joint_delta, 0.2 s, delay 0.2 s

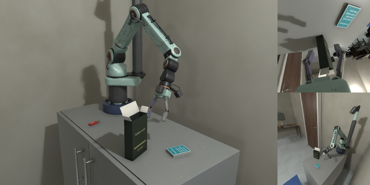R joints -37 44 22 105 48 17 -120, 354 228 111, 47 -23 -85, 50 87 3, 56. Camera 1115 279 412, -95 -14 -27, -15 99 0

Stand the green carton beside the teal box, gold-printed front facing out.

R512473481561493446461500
